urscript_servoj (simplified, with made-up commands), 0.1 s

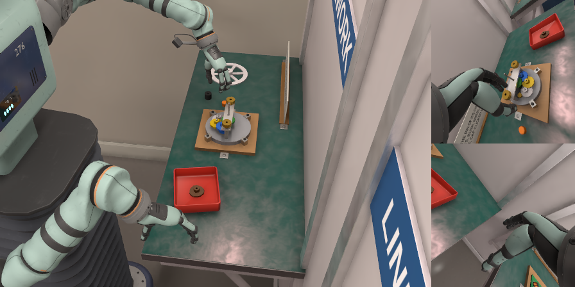R joints 17 14 -22 125 49 -118 58, 408 -114 163, 0 0 -100, 96 26 0, 81, tips 13 -10 103, 18 89 104, 3 90 105. L joints -8 76 -5 102 108 -53 -20, 376 444 135, 1 0 -100, -82 57 -1, 39, tips 13 -13 104, 20 -65 106, 5 -65 105. Torso joints 334. Base. Camera 614 -592 928, -16 70 -70, 97 23 1
right: servoj([0.2938, 0.2396, -0.3820, 2.1893, 0.8542, -2.0604, 1.0195])
right: rq_move(0)
right: set_thumb([0.013, -0.010, 0.103])
right: set_index([0.018, 0.089, 0.104])
right: set_middle([0.003, 0.090, 0.105])
left: servoj([-0.1441, 1.3348, -0.0794, 1.7845, 1.8790, -0.9199, -0.3478])
left: rq_move(131)
left: set_thumb([0.013, -0.013, 0.104])
left: set_index([0.020, -0.065, 0.106])
left: set_middle([0.005, -0.065, 0.105])
set_torso([0.334])
set_base([0.000, 0.000, 0.0000])

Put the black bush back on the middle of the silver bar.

left: servoj([-0.2510, 1.2858, -0.0189, 1.6936, 1.9030, -0.8775, -0.4681])
left: rq_move(130)
left: set_middle([0.006, -0.066, 0.105])
set_base([0.000, 0.000, -0.0003])
